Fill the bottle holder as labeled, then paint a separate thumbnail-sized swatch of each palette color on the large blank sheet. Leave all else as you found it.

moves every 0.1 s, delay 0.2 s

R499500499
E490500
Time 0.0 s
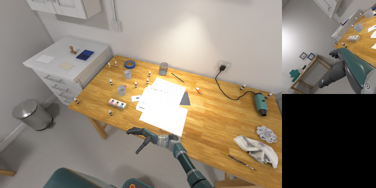C551 R489667305411503454454493588096t515488623i521606624m504606625r487607622l472604602e561634235 E522551

E465499
E430498
E399497
E381496
E383496
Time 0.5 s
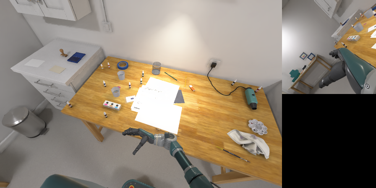C551 R478667302420503441441493580096t515488623i521606624m504606625r487607622l472604602e560634244 E513551

E405497
E440498
hold
hold
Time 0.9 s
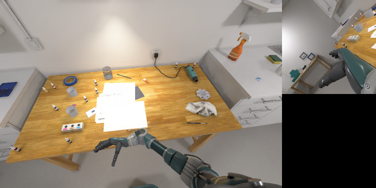C550 R448668283456503410410493543096t515488623i521606624m504606625r487607622l472604602e547634270 E485550

hold
hold
hold
hold
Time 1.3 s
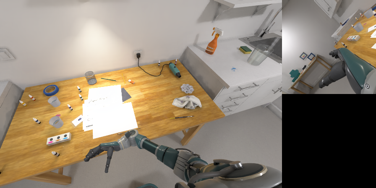C550 R446668281460503408409493540096t515488623i521606624m504606625r487607622l472604602e546634272 E483550

R499500499
Ri499500500m500491500r500498500
Ri497500500m500470494r500475500l501490505
Ri495500500m501447474r501445484l504460505
Ri495500500m502450453r502441459l507438483
Rm502471457r502462446l506448456
Rr501488462l503476456
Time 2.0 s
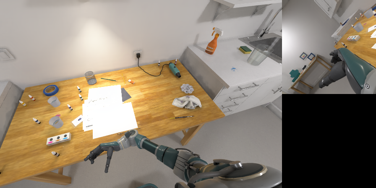C550 R446668281460503408409493540073t515488623i516605624m505547589r489545593l477549598e546634272 E483550

Rl500498474
Rm500499498l500501494
Rr501500499l501500498
Rl501500498 B501502502
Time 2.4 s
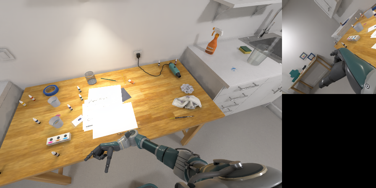C550 R446668281460503408409493540072t515488623i515605624m506544574r489540567l478539562e546634272 E483550

B502511509
B505524519
B507538531
B509549540
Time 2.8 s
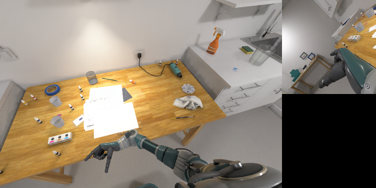C550 R444668281460503409409493540072t515488623i515605624m506543574r490540566l479539560e543634272 E483550

B510557548
B510563552
B510565554
B510564553
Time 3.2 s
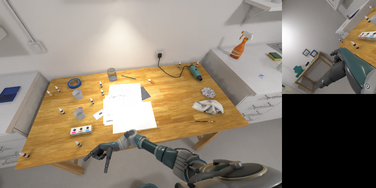C550 R445668281460503408409493540072t515488623i515605624m506543574r490540566l479539560e550634271 E483550

B510560550
B509553544
B508543536
B506531526
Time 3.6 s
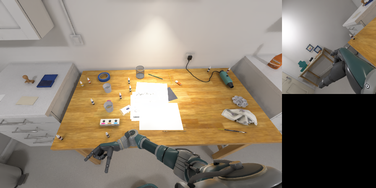C550 R446668281460503408409493540072t515488623i515605624m506543574r490540566l479539560e547634272 E483550

B503517515
hold
hold
hold
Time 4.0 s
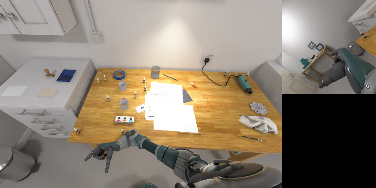C550 R447668281460503408409493540072t515488623i515605624m506543574r490540566l479539560e548634272 E483550

hold
hold
hold
hold
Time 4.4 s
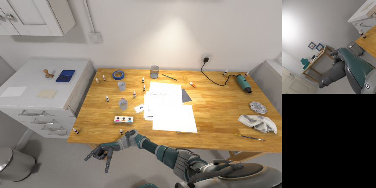C550 R445668281460503408409493540072t515488623i515605624m506543574r490540566l479539560e546634272 E483550

hold
hold
hold
hold
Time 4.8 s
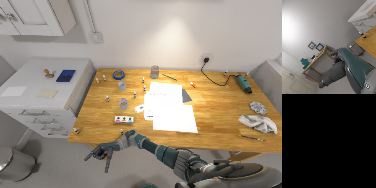C550 R446668281460503408409493540072t515488623i515605624m506543574r490540566l479539560e546634272 E483550

R498498500
R496495502501498498500
R494490505502496496500
R491486508503494494500
R489481511504492492500e493492521
R487476515505491489500e491489526
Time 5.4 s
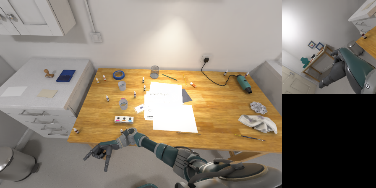C550 R444664283465506407407497535072t515488623i515605624m506543574r490540566l479539560e545633277 E483550

R485472517507491486500e491486530
R485469520509493484500e491481535
R484466522511495482500e491477538
R484464524513498480500e491473540
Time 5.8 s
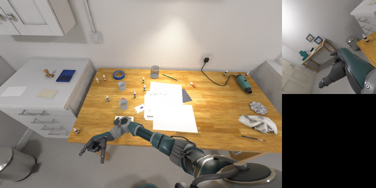C550 R439654290478520405404512525072t515488623i515605624m506543574r490540566l479539560e542627288 E483550

R483461526515501479500e490470540
R484459528517505480500e490465540
R484456529518509481500
R484454529519514484500
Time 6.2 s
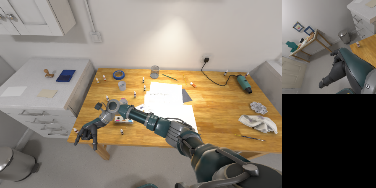C550 R434642299486541410409531528072t515488623i515605624m506543574r490540566l479539560e538615304 E483550

R484451529520517487500e492457533
R485449527520519491500e493455531
R486447525519520495500e494454527
R487447522518520499500e495457522
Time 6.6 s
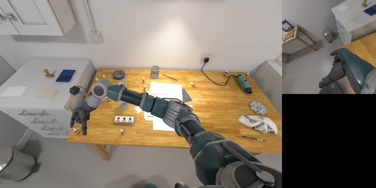C550 R427624312481566428425537554072t515488623i515605624m506543574r490540566l479539560e535598317 E483550

R488447519517519502500e495459518
R490450515515517504500e496461515
R491453511513515506500e498464512
R493459507511513507500e500469509
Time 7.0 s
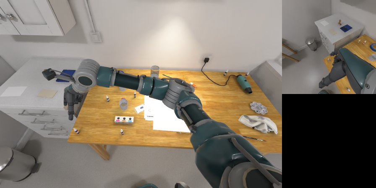C550 R421601323463582457445518582072t515488623i515605624m506543574r490540566l479539560e534581325 E483550

R494465504509510507500e499476506
R496473501506507506500e500482504
R497481500504505504500e500486503
R498489499503503502500e499494501
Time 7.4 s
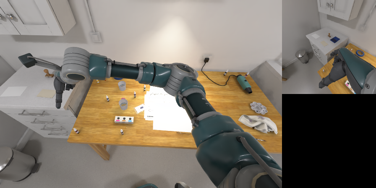C550 R419588326451583473456504590072t515488623i515605624m506543574r490540566l479539560e533570328 E483550

Re498498500
hold
hold
hold
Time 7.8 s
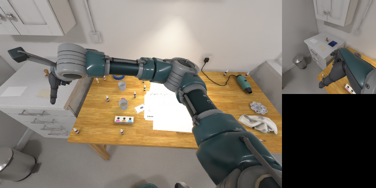C550 R418584326448582477460500592072t515488623i515605624m506543574r490540566l479539560e533568328 E483550

hold
hold
R499500497
hold
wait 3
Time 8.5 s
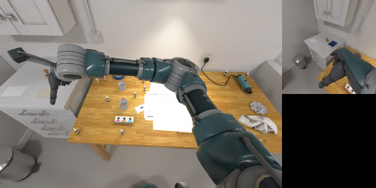C550 R418584326448582477460500592072t515488623i515605624m506543574r490540566l479539560e533569328 E483550

R499501498
R499505498e500506500
R499511498e500512500
R499518499e500518500
R499522499e501522500
R499527499e501526499
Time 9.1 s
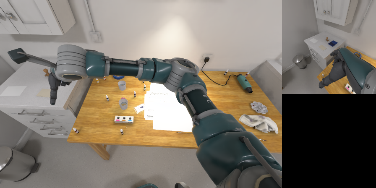C550 R418584326448582477460500591072t515488623i515605624m506543574r490540566l479539560e533570328 E483550

R499524498e501523499
R499518498e501518500
R500517498e501518500
R500517498e501518500
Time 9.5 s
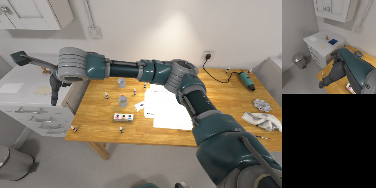C550 R418586326448582477460500591072t515488623i515605624m506543574r490540566l479539560e533570328 E483550

R499516498e500517500
R499516498e500517500
R499517499e500517500
R499516499e500517500
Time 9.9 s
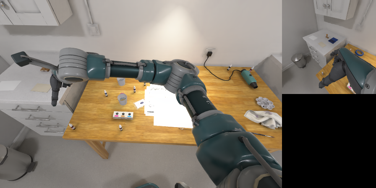C550 R418586326448582477460500592072t515488623i515605624m506543574r490540566l479539560e533570328 E483550

R499517499e500518500
R499518498e500519500
R500519498e501519500
R500517498e500518500
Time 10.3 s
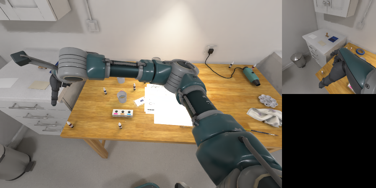C550 R418586326448582477460500591072t515488623i515605624m506543574r490540566l479539560e533571328 E483550

R499516499e500518500
R499516498e500518500
R499518498e500518500
R499519498e501519500
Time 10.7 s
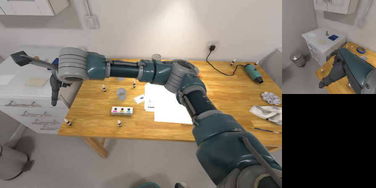C550 R418586326448582477460500591072t515488623i515605624m506543574r490540566l479539560e533570328 E483550

R499518499e501518500
R499516499e500517500
R500516499e500517500
R500517499e500518500
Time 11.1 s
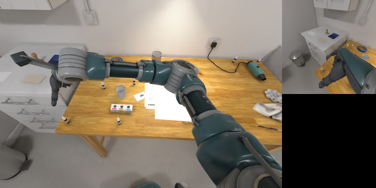C550 R418586326448582477460500591072t515488623i515605624m506543574r490540566l479539560e533571328 E483550

R499514498e500516501
R499509498e499512501
hold
hold
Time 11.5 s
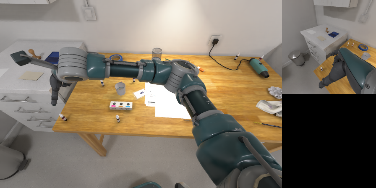C550 R418585326448582477460500591072t515488623i515605624m506543574r490540566l479539560e533569328 E483550

hold
hold
hold
hold
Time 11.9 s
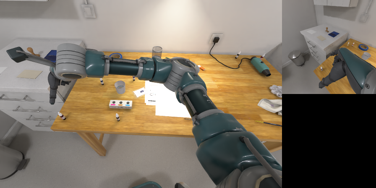C550 R418584326448582477460500591072t515488623i515605624m506543574r490540566l479539560e533568328 E483550

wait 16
R498506501t500502501i500494502
R496512502t500507502i500487502
R494519504t500512501i500484501
R493522505499500501500t500513501i500488500
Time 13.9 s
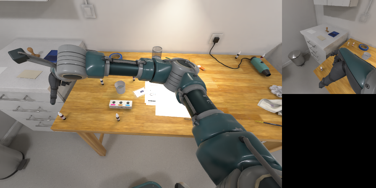C550 R417587327448582477460500591063t515492624i515595626m506543574r490540566l479539560e533570328 E483550

R491529507i500491500
R490536509i500495500
R487544511500500501500t500505499i500496500e496520494
R486549512t500508500i500496500
